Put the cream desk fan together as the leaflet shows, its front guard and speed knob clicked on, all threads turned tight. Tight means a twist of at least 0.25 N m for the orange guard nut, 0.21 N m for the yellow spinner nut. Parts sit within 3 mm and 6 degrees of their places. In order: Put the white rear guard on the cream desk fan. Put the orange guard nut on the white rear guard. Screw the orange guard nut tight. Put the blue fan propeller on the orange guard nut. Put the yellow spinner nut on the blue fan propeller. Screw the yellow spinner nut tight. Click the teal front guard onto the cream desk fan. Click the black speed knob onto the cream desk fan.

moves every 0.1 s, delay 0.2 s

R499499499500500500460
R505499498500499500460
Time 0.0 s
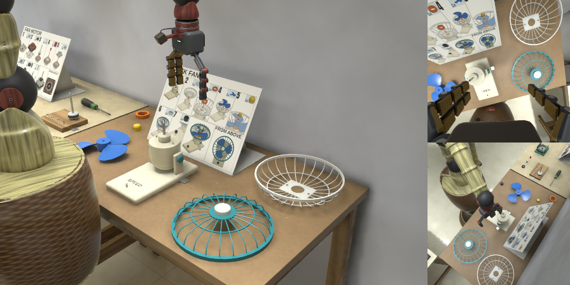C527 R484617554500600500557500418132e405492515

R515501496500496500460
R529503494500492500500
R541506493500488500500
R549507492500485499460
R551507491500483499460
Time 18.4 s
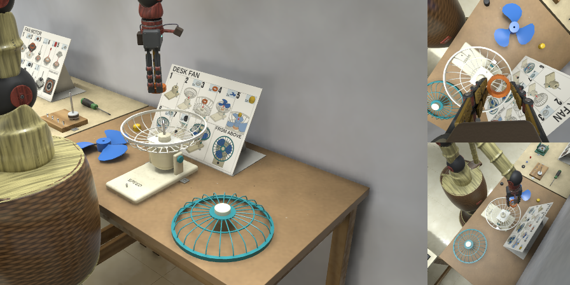C527 R458626590500600501492499600056e400494525

R507541475499490499500e519511511
R503545488499493499500e522515518
R501541495e522515520
R500532498e518513517
R499520498e512509512
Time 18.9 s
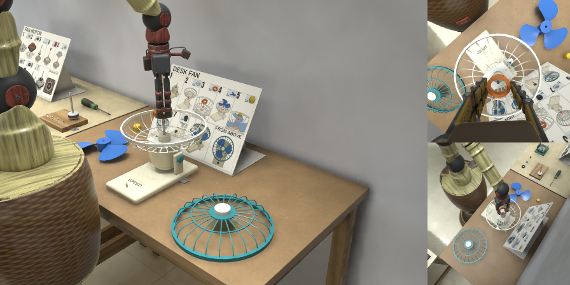C527 R462643576500600500473500596056e409499529

R499512498e509507508
R500507498e506505506
R500505499e507505505
R500502499e505503503
Re503502503
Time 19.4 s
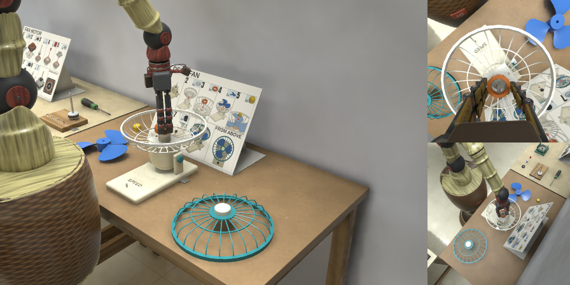C527 R462653576500600500473500596056e412501532

hold
hold
R500500498
R500502498
R500503499
R500503499
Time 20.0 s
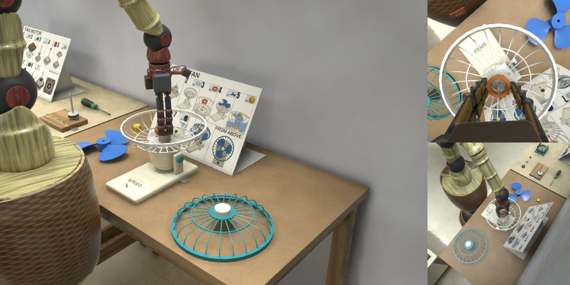C527 R462653576501600500473500596056e413502533

R499503499500503500500
R499503498500507500500
R500504498501508500500
R500504499501508500500
R500502499
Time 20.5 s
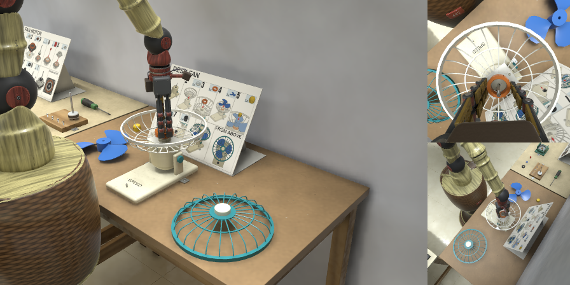C527 R462656576500600500481500598056e414503534

R500500499500502500500
hold
hold
R500501499
R500503499500504500500
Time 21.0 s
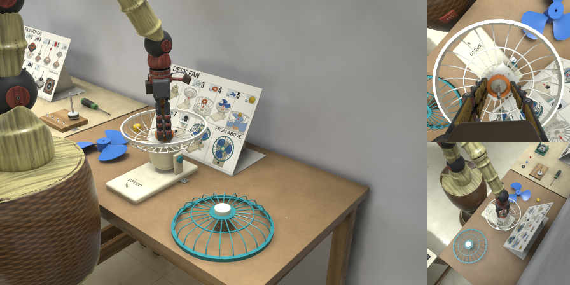C527 R462657576500600500485500599056e415503534

R500502499500522500500
R500501499501542500500
R500501499501553500500
R500501499501555500500
R500501498501556500500
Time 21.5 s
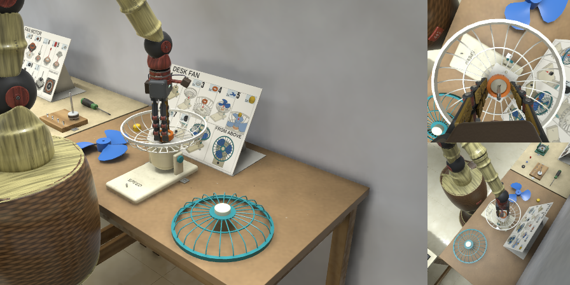C527 R462658576500600500532500595056e415504535

R500501498501556500500
R500501498501556500500
R500501498501556500500
R500501498501556500500
R500501498501556500500
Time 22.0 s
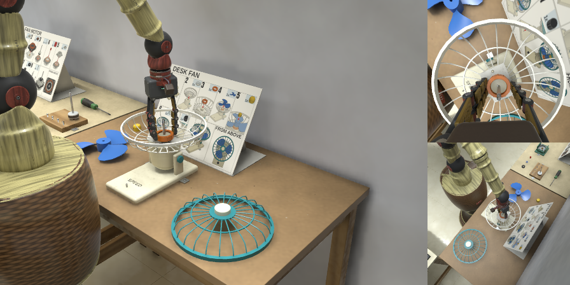C527 R462658576500600500597500526056e416504535

R500501498501556500500
R500501498501556500500
R499501498500555500500
R499501498500555500500
R499501498501556500500
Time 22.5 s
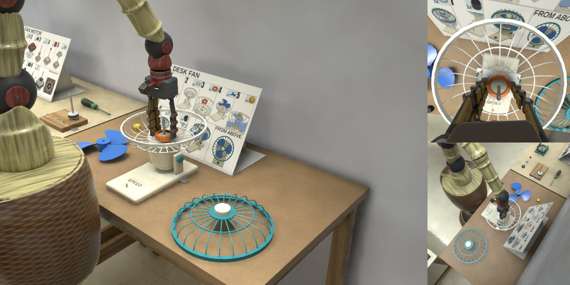C527 R462658576500600500576500435056e416504535

R499501498501556500500
R499500498501556500500
R499500498501556500500
R499500498501556500500
R499500498501556500500
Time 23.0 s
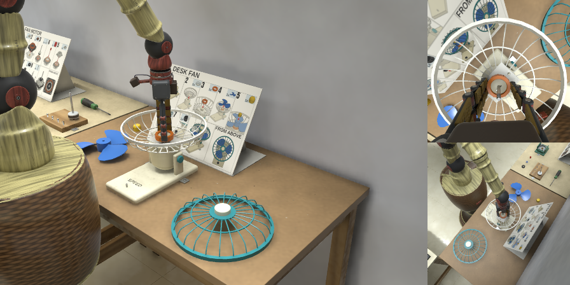C527 R462658576500600500488500401056e416504535

R499500499501556500500
R499499499501556500500
R499499499501556500500
R499499499501556500500
R499499499501555500500
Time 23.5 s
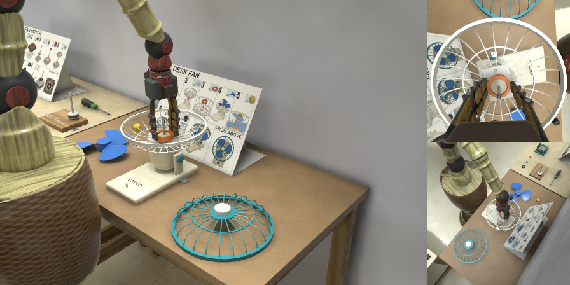C527 R462658576500600499411500454056e416504535

R499499499501555500500
R499498499501556500500
R500498499501552500513
R500498499501534500500
hold
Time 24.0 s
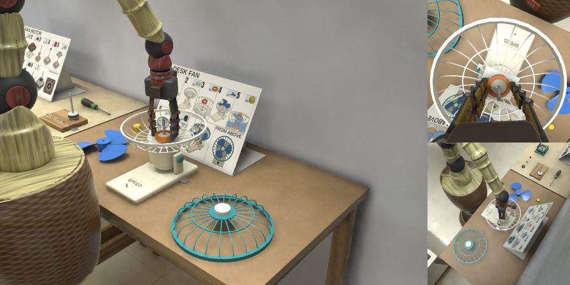C527 R462659576500600500412500547056e416504535

R500498499
hold
hold
R499499498500496500500
R499499499500477499500
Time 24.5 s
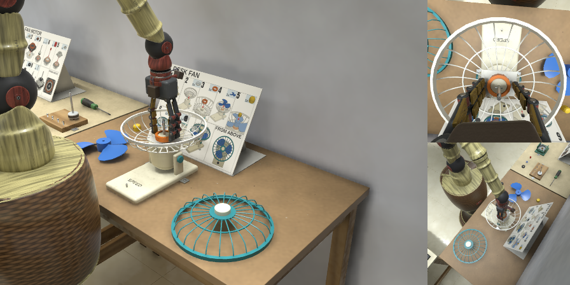C527 R462658576500600500418500557069e416504534

R499499499500456499500
R500498499500443500500
R500498498500441500500
R500498498500441500500
R499499498500441500500
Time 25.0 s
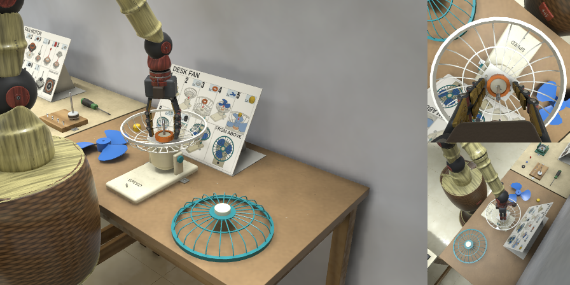C527 R462658576500600500401500488069e415504534

R500498499500441500500
R500498499500441500500
R500498499500441499500
R500499498500441499500
R499499498500441500500
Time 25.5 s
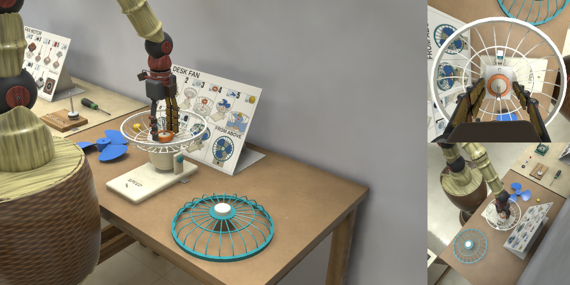C527 R462658576500600500460500408069e415504534

R500498499500441500500
R500498499500441500500
R500498499500441499500
R500499498500441499500
R500498499500441500500
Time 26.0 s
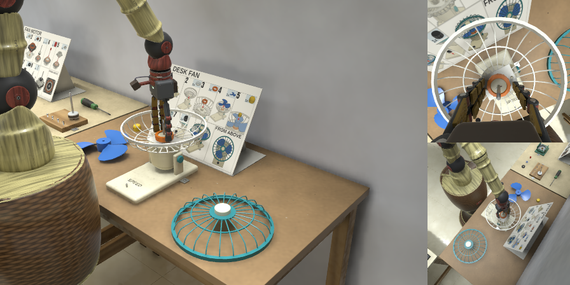C527 R462658576500600500560500420069e415504534

R500498499500442500500
R500498499500442500500e504499504
R500499498500441499500
R500498499500441499500
R499499499500441499500
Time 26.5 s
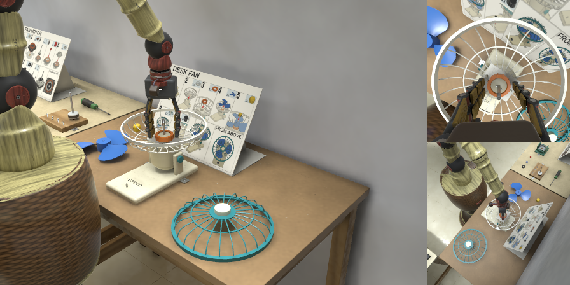C527 R462658576500600500599500511069e416504535

R499498499500441500500
R500498498500441500500
R500498499500441500500
R500498499500441499500
R499499499500442499476
